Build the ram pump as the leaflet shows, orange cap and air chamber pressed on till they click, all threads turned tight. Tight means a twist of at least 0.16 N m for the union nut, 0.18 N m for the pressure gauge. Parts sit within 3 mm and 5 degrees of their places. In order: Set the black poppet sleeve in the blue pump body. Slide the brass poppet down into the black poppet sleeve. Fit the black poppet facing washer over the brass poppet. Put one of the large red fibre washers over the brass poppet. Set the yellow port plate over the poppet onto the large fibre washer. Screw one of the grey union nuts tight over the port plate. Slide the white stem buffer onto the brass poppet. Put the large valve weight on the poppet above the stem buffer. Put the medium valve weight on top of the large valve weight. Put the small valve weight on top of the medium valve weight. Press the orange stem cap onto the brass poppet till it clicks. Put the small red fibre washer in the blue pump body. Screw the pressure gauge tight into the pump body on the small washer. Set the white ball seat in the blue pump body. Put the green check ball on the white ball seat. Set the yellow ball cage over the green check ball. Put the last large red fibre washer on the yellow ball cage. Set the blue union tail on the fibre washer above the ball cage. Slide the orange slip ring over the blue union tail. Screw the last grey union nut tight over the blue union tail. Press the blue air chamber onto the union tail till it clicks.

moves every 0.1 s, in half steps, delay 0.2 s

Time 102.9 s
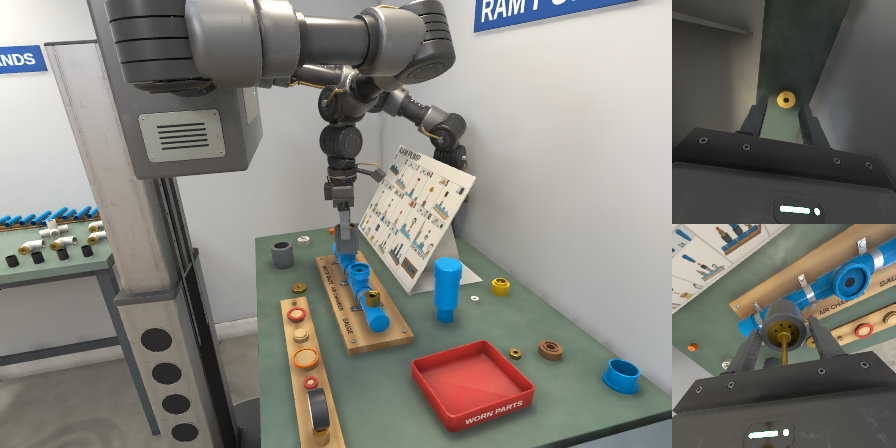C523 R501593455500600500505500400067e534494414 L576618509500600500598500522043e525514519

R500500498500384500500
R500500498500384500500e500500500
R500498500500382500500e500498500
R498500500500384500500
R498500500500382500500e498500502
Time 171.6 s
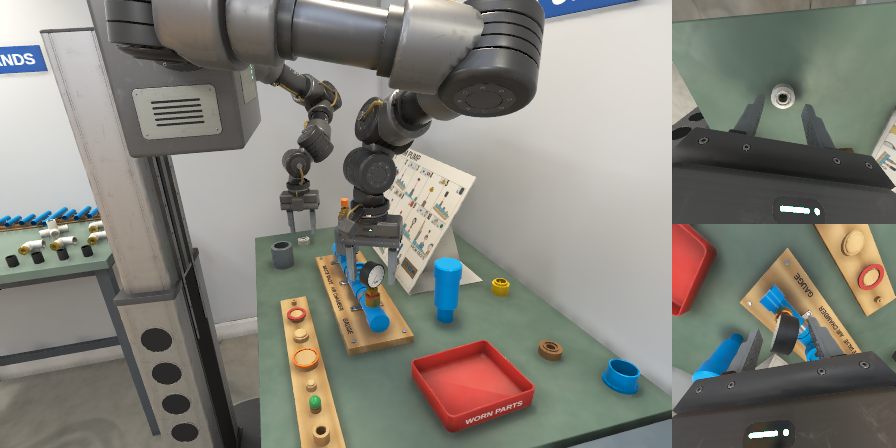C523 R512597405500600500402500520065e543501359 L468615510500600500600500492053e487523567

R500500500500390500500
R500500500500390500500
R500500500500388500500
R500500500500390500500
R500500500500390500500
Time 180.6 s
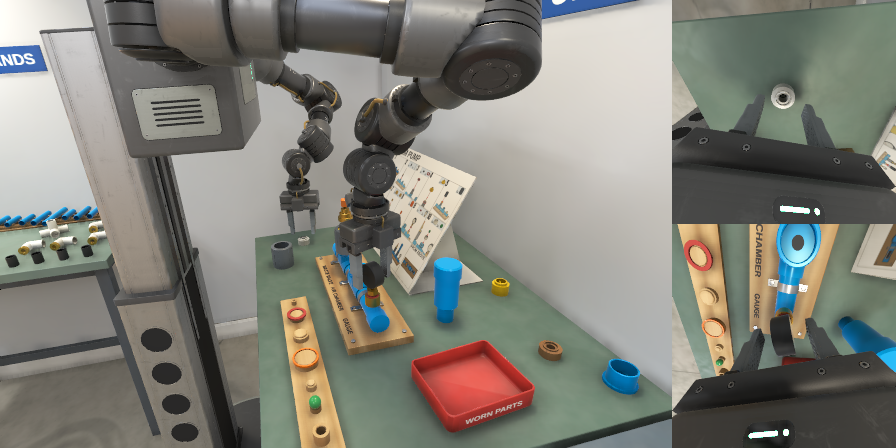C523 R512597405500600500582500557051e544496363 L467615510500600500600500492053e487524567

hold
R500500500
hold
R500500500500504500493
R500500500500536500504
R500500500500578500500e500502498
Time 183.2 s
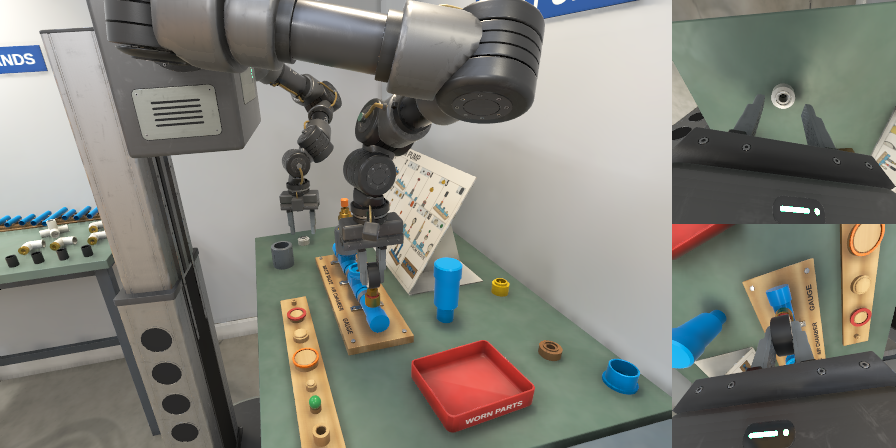C523 R512597405500600500400500493022e542503358 L467615510500600500600500492053e487524567

R500500500500612500500
R500500500500608500500
R500500500500576500500
R500500500500534500500
hold
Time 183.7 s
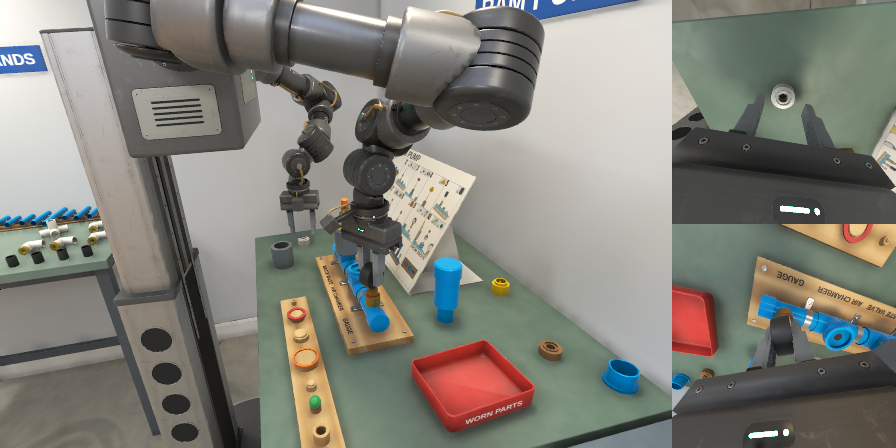C523 R512597405500600500437500577022e541505357 L467615510500600500600500492053e487524567

hold
R500500500500498500540
R500500500500498500540
R500500500500500500540
R500500500500500500540e503492506
R500500500500500500527e503494504
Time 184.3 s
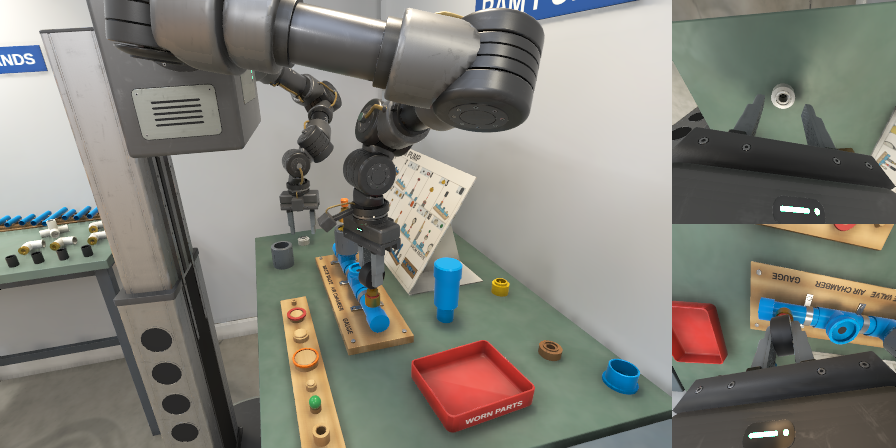C523 R512597405500600500442500582023e541505357 L467615510500600500600500492053e487524567

hold
R500500500500498500500
R500500500500464500500
R500500500500422500500
R500500500500398500500
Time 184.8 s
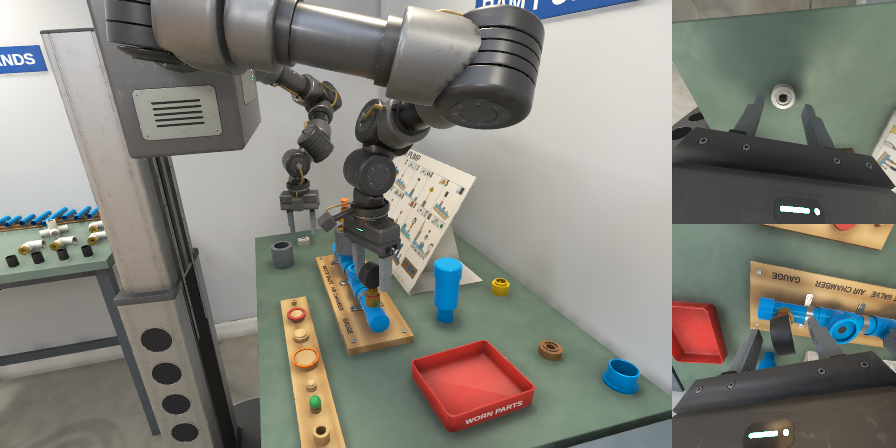C523 R512597405500600500442500582064e542505358 L467615510500600500600500492053e487524567

R500500500500392500500e503490506
R500500500500390500500
R500498500500390500500
R500498500500390500500
R500500500500388500500e503490506
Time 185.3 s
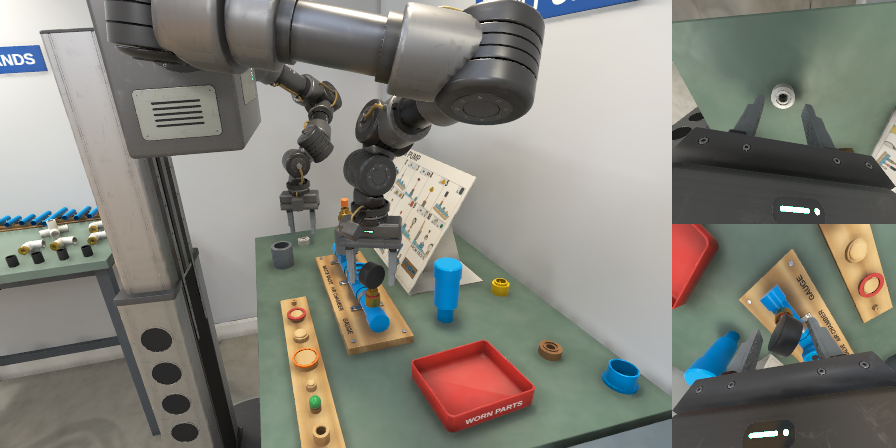C523 R512598405500600500401500512064e542503358 L468615510500600500600500492053e487524567

R498500500500390500500
R498500500500390500500
R500500500500390500500
R502500500500390500500e503492504
R500500500500390500500
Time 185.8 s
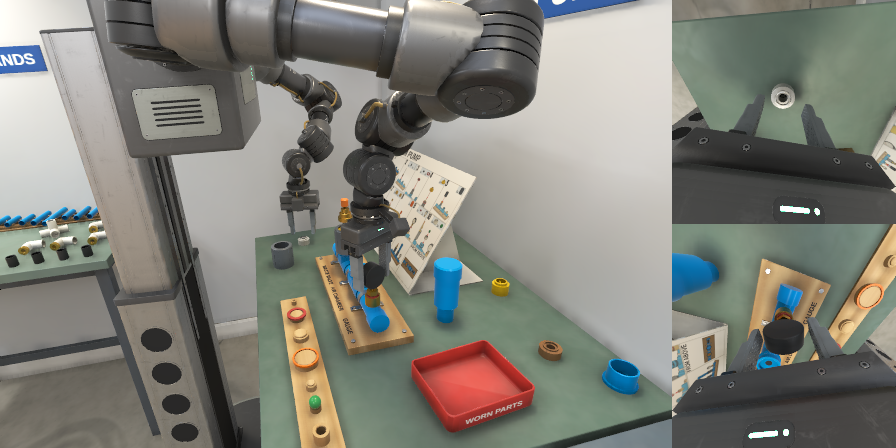C523 R512597405500600500435500424064e543502359 L468615510500600500600500492053e487524567

R500500500500390500500
R500500498500388500500e502492502
R500500498500392500500
R498500500500426500500
R498500500500466500500
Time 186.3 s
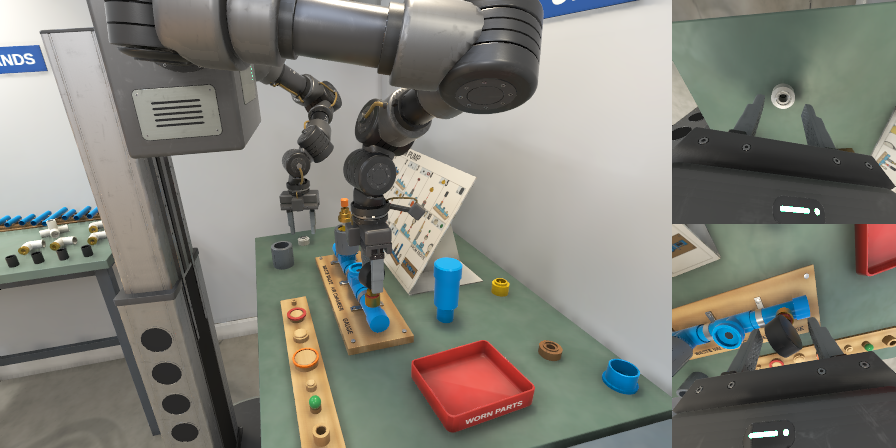C523 R512598405500600500527500404064e543500361 L467615510500600500600500492053e487524567

hold
R502500500500500500460
R502500500500502500460
R500498500502502500460
R498498500502500500465
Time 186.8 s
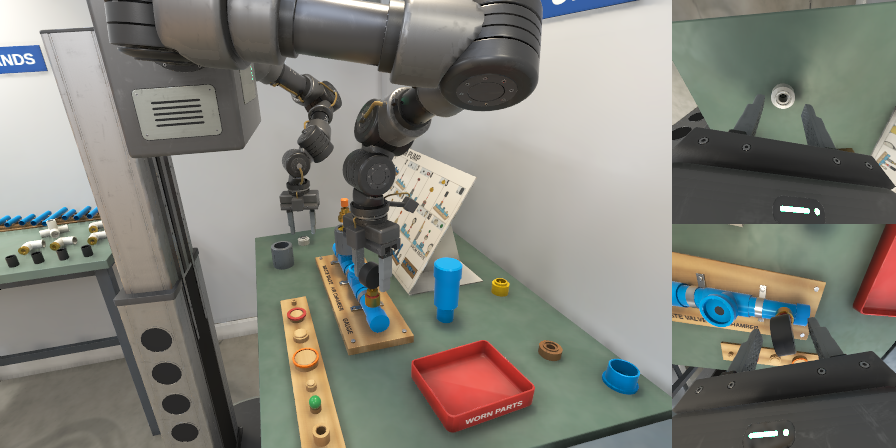C523 R512598405500600500558500419064e543499361 L468615510500600500600500492053e487524567

R500500500500500500500
hold
R500500500500504500500
R500500500500536500493
R500500500500578500504e500502500
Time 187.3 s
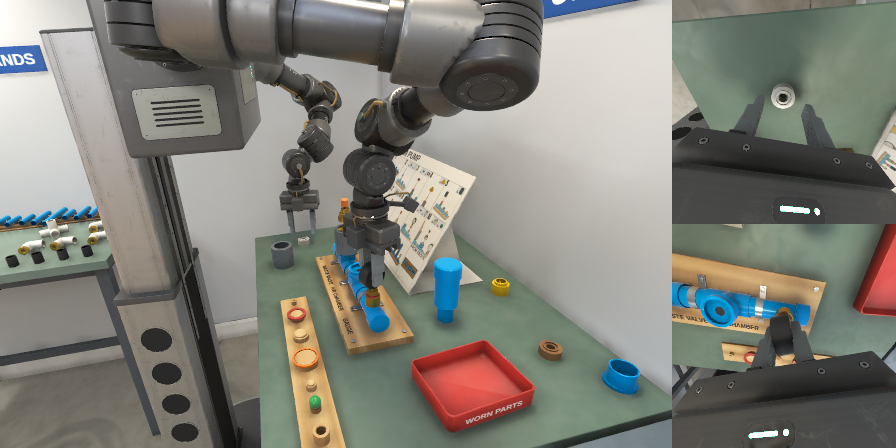C523 R512597405500600500558500418022e543499361 L467615510500600500600500492053e487524567

R500502500500604500500
R500502500500608500500
R500502500500610500500
R500502500500612500500e500504498
R500502500500612500500
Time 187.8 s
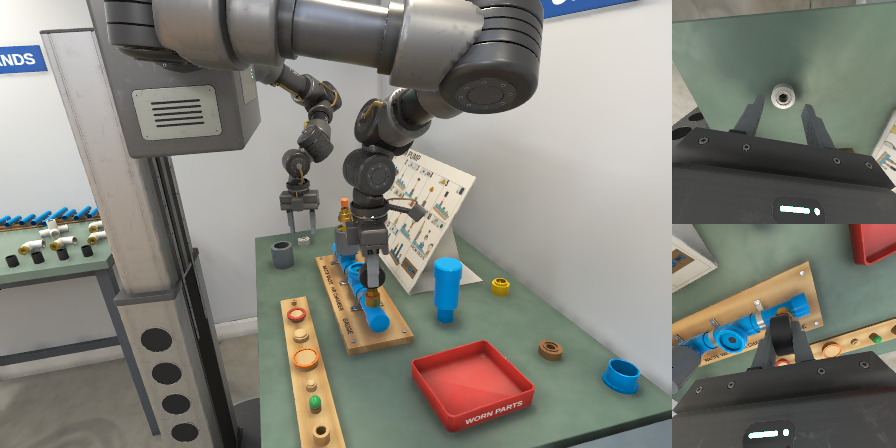C523 R512597405500600500497500400022e543501360 L467615510500600500600500492053e487524567

R500502500500610500500
R500502500500612500500
R500502500500610500500
R500502500500612500500e499504496
R500502500500610500500
